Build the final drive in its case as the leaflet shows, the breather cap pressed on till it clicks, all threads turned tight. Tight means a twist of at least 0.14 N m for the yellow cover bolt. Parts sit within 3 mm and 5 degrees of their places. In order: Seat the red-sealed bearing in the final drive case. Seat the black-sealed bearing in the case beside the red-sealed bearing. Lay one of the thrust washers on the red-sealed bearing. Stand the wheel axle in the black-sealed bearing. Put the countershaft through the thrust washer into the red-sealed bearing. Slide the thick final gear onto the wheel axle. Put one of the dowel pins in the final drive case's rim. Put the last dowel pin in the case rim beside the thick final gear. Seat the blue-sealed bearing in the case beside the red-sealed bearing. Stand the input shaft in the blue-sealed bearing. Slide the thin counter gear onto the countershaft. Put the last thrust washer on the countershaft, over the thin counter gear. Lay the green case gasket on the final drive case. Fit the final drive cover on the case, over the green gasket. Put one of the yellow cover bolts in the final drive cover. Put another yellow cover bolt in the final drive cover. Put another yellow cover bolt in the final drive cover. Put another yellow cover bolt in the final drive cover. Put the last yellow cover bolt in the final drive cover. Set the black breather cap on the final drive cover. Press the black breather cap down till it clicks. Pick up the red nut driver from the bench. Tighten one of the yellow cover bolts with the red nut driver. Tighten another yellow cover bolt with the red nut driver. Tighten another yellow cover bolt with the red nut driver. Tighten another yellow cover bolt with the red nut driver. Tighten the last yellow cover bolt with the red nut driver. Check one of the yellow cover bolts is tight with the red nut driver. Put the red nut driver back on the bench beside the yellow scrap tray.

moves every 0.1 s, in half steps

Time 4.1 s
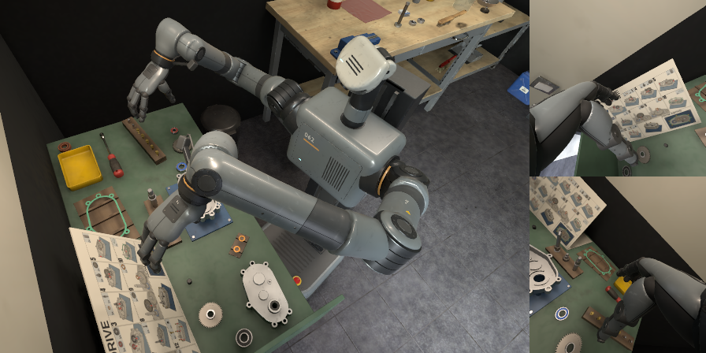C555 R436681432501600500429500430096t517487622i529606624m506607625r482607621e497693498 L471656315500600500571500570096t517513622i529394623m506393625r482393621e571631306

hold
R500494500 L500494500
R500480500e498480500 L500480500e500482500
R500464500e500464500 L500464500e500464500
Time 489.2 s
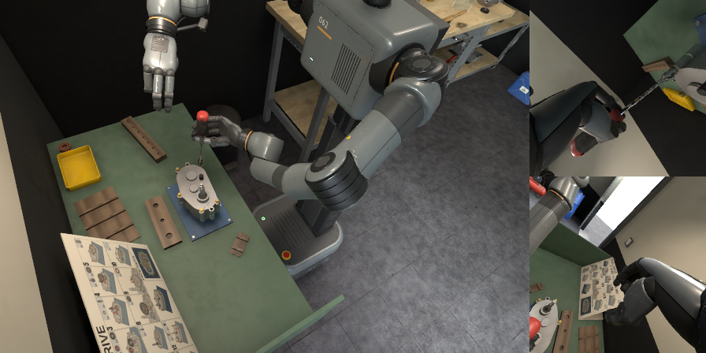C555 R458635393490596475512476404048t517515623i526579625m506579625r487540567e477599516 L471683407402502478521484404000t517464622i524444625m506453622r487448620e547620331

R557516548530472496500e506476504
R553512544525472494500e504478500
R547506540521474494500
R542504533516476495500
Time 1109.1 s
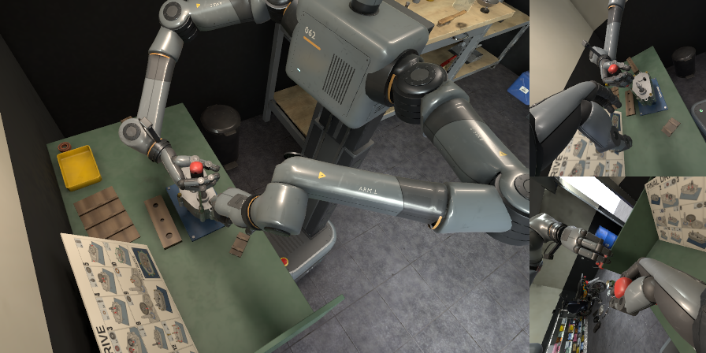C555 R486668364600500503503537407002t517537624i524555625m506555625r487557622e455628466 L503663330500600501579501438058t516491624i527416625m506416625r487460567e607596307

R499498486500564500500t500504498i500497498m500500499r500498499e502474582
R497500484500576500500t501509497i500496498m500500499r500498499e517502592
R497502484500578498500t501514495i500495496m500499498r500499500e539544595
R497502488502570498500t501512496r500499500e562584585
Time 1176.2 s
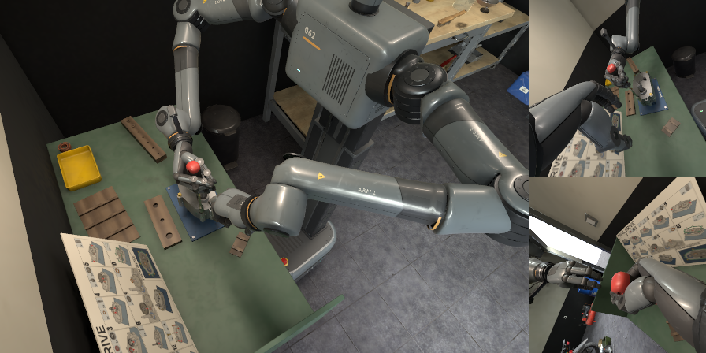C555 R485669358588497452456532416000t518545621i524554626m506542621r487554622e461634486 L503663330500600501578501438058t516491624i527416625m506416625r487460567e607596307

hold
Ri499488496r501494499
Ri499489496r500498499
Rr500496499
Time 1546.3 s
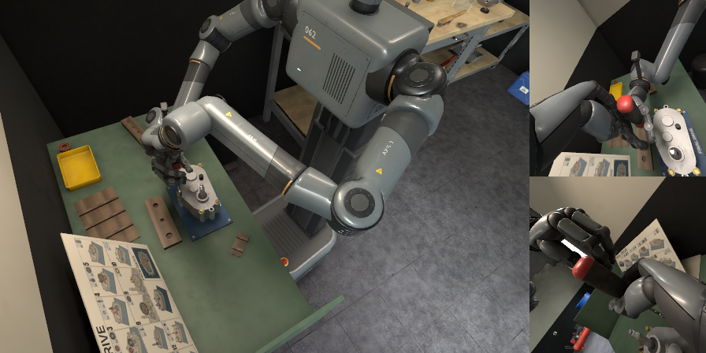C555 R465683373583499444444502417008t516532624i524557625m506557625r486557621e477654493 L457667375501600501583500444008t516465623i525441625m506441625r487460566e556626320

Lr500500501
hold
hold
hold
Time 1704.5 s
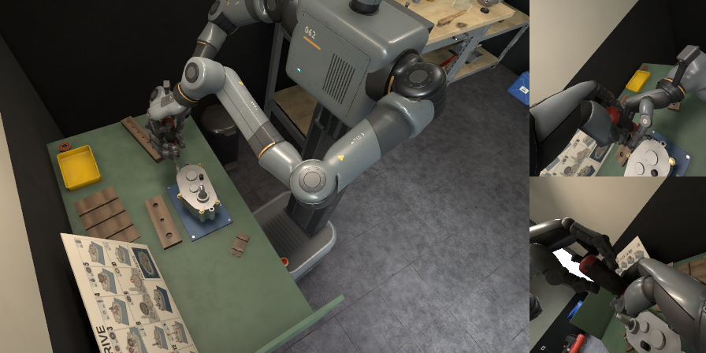C555 R458683396576500435435500424005t517536623i524558624m506557624r486558621e483647509 L453669400500600500600500508028t517476624i525431625m506431624r487460567e542637338

L502500498500584500500t501488497i499507498m500504498r500500497
L502498498500604500500
L500498496502606500500t501488498i499508499m500505499r500500497
L498498498502604500500t501489498r500500497
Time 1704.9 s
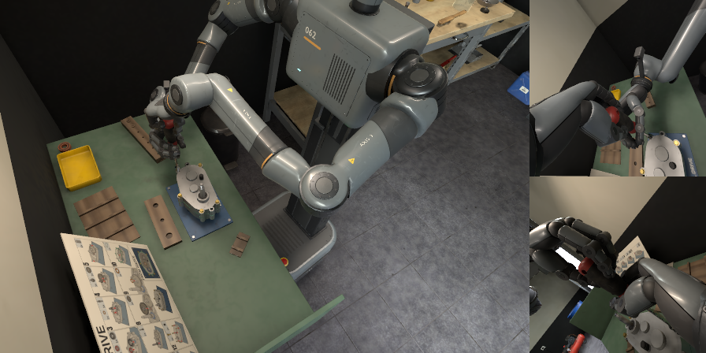C555 R458683396576500435435500424005t517536623i524558624m506557624r486558621e483647509 L454669400500600499581499442021t517471623i525434624m506434623r487460563e544630331

L498498500502602500500i499507498m500504499
L500500502502604498500i499507498m500504499r500500497
L500500502502602498500t500494499i500505499m500502500
L500500502502568500500t500496499i500504499m500501500r500500497
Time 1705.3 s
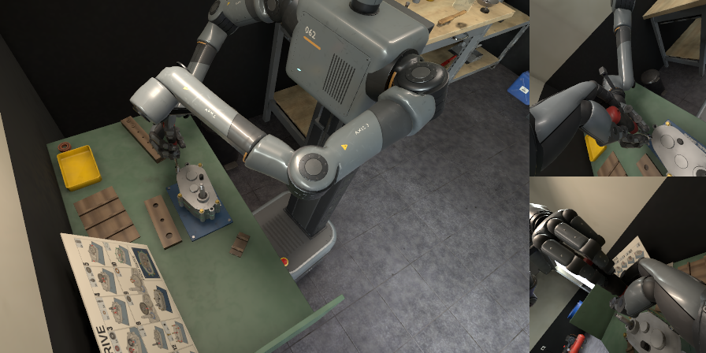C555 R458683396576500435435500424005t517536623i524558624m506557624r486558621e483647509 L453669399500600500518500402021t517472623i525434624m506435623r487460560e535624339

L502500502t500497499r500499498
L502502500500504500500t500498500i500504500r500498499
Lt500498500m500500501r500499501
L502504498t500497500r500500503
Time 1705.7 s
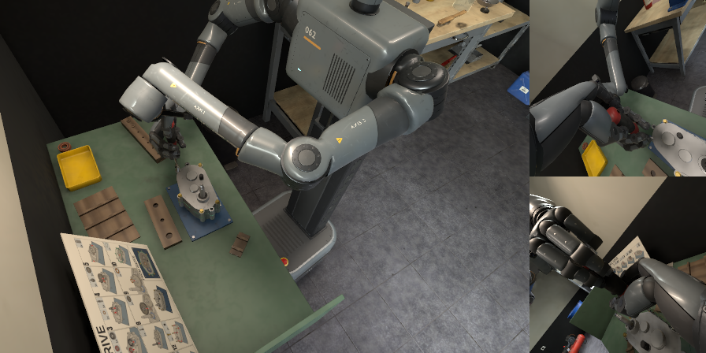C555 R458683396576500435435500424005t517536623i524558624m506557624r486558621e483647509 L454669400500600501507501400022t517473623i525435625m506434624r487458558e533624342

Li500502499r500500502
Lt500499500i500501500m500501500r500500499
L498504500498502498500t500499500i500500499m500500499
Lt500500499i500499500m500499499
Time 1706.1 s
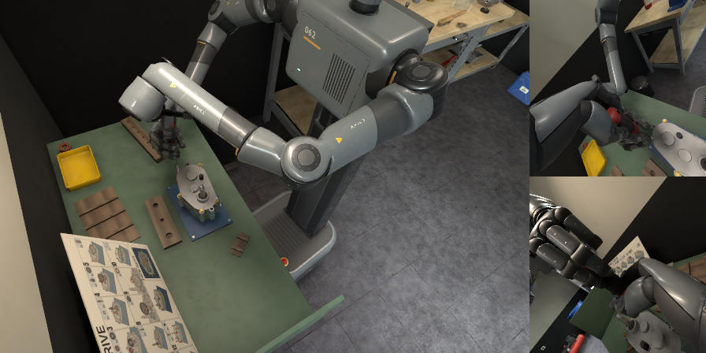C555 R458683396576500435435500424005t517536623i524558624m506557624r486558621e483647509 L453669400500600500506500400025t517475624i525434625m506433625r487459559e533623342

L500502498500500500500t500501499i500498499m500498499
L500502498t500501500i500498500m500498500
L500502498500496500500t500504500i501495500m500495500r500500501
L500502500500460500500t501507500i501491500m500491500r500501504
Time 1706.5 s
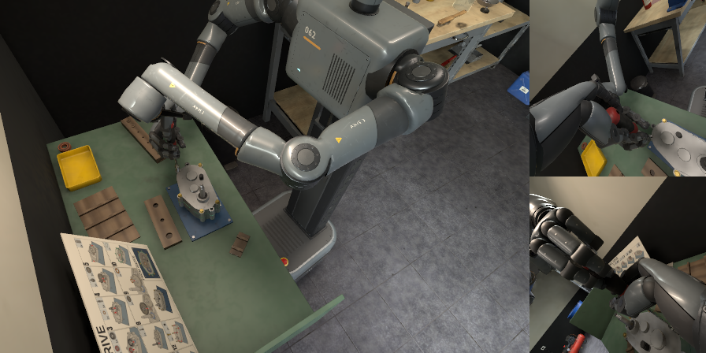C555 R458683396576500435435500424005t517536623i524558624m506557624r486558621e483647509 L453669400500600500507500400031t516478623i526430625m506430624r487459559e533623342

L498500500500418500500m500493500r500501506
L502498500500400500500t500503500i500496500m500497501r500501506e552532450
L504498500500396502500i500501500r500500504e546544469
L502498502500396502500t500499500i500501500
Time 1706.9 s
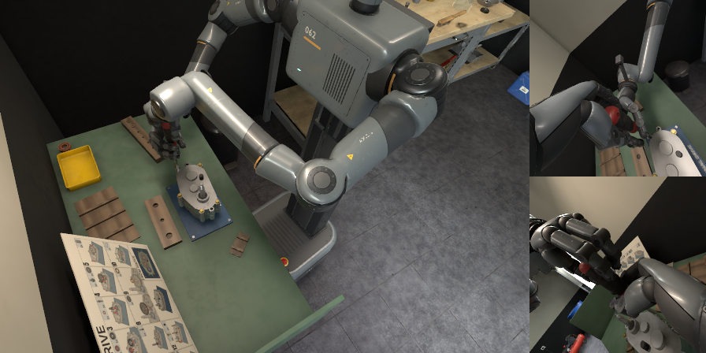C555 R458683396576500435435500424005t517536623i524558624m506557624r486558621e483647509 L453669399501600500569499427043t517483623i526424625m506424625r487460565e543630333

L500498504500396502500t500499500i500501500r500500501
L498500504500394502500r500500501
L498500504500392502500
L500498502500420502500e477510536
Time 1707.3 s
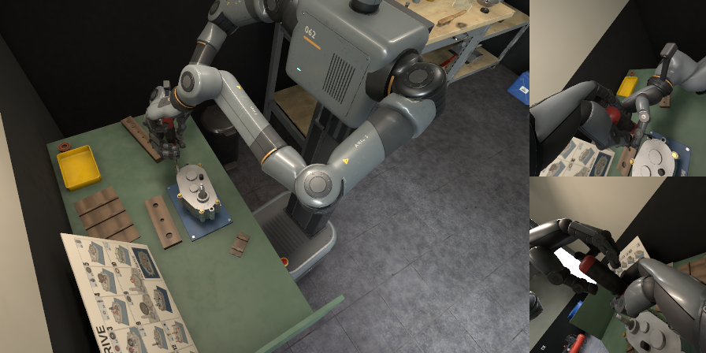C555 R458683396576500435435500424005t517536623i524558624m506557624r486558621e483647509 L453669400501600501600499498041t517482623i526424625m506424625r487460566e543637337

L500498500500462502500
hold
hold
L500498500
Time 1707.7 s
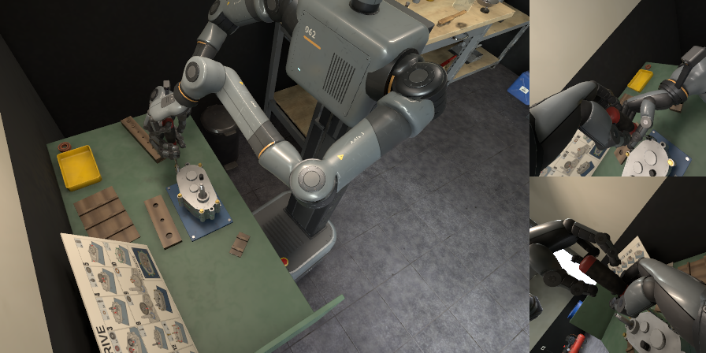C555 R458683396576500435435500424005t517536623i524558624m506557624r486558621e483647509 L453669400500600501599500515041t517482623i526424625m506424625r487460566e541637339

hold
hold
L500500502
hold
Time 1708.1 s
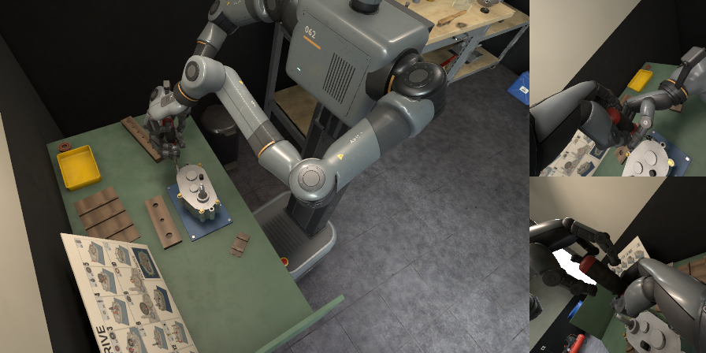C555 R458683396576500435435500424005t517536623i524558624m506557624r486558621e483647509 L453669400500600501599500515041t517482623i526424625m506424625r487460566e541637339

hold
Li500501500m500501500
L502500500500494500500t500494500i499506500m500506500
L502498500500490500500t500489500i499510500
Li500505500m500506500
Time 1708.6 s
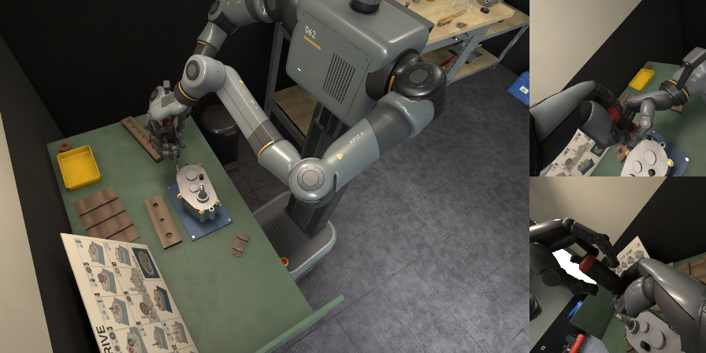C555 R458683396576500435435500424005t517536623i524558624m506557624r486558621e483647509 L453669400500600501598500519032t517477623i526430625m506429625r487460566e541637340

L500500500t500497500i499505500m500506500
L500500498498502500500t500502500i500501500m500502500
L500502498498512500500t500497499i500504499m500503499
L500502500500550500500t501490498i500506499m500504498r500500497
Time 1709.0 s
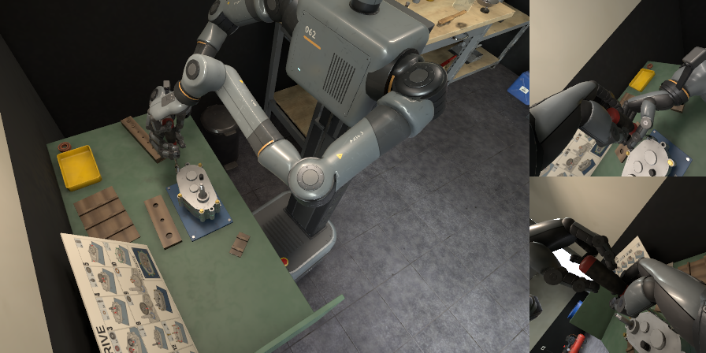C555 R458683396576500435435500424005t517536623i524558624m506557624r486558621e483647509 L453669400500600500599500515025t517475623i525433625m506433625r487460566e541637340

L502500500500588498500t500499500i500502500m500502500r500500501
L502500496500604500500t500498500i500502500m500502500r500500501
L500500496502606500500t500494499i500503499m500504499r500500499
L500500498502604500500t500488497i500506498m500506498r500500497
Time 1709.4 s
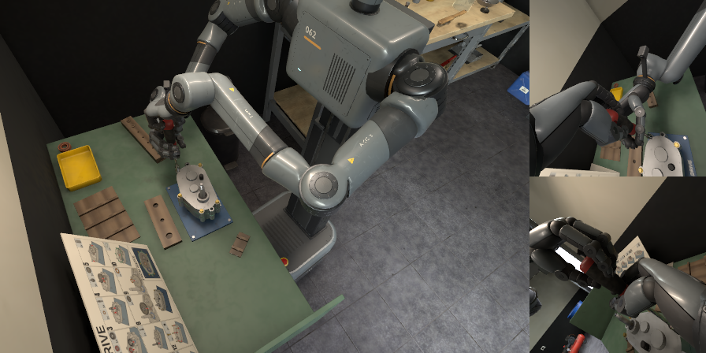C555 R458683396576500435435500424005t517536623i524558624m506557624r486558621e483647509 L454669400501600499585499447020t518472623i525436624m506435624r487460566e544631332

L498500500502602500500t500490498
L498498500502604500500t500492498i500504499r500500497
L500498502502606498500r500500497
Ri500499500 L500498502502580500500t499493498i500502499m500505498
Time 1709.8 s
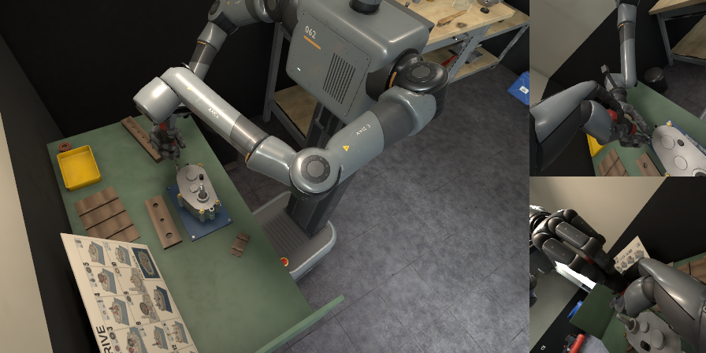C555 R458683396576500435435501424005t517536623i525558624m506557624r486558621e483647509 L453669399500600500523500403017t519470623i525439623m506434625r487460562e536624338

L502500502502536500500t498495499m500505498r500500497
L502500500t498497500i500500501m500505499
L502500498500502498500t499499500i500500501m500504499r500499497
Lt499501500i500499501m500503500r500499499
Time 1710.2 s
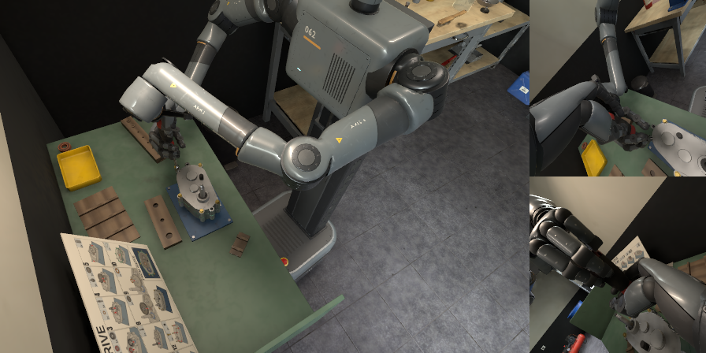C555 R458683396576500435435501424005t517536623i525558625m506557624r486558621e483647509 L454669400500600501507501400015t518469623i525439624m506435625r487460559e533623342

Lr500499500
Lm500502499r500500502
Ri500498500 Lt499499500m500502499r500500501
L498500500t500499500i500501500m500501500r500500499
